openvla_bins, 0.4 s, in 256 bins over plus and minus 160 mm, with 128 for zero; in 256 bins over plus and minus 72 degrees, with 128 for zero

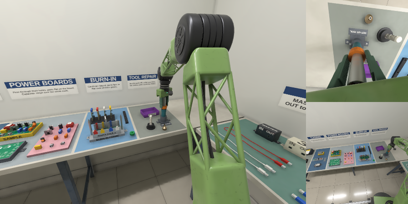R 80 35 889, 0 93 38, -77 24 -59, 43. Base. Head -10 22. Camera 1248, 0 -93 -37

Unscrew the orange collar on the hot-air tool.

128 128 128 128 90 113 83 128 128 128 128 128
